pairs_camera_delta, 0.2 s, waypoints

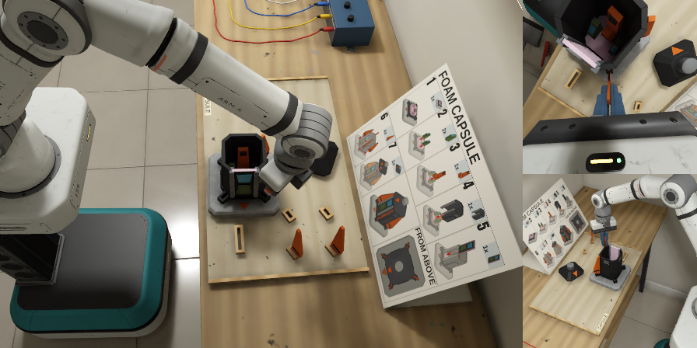R 32 18 873, -17 37 91, 68 -63 38, 3. Base. Camera 911, 4 -48 -87

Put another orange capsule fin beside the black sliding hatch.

position x=-4 y=+1 z=+7 rotation rx=+0.0 ry=-0.2 rz=-0.2 grip=-2 | base forward=+0 left=+0 turn_left=+0.0
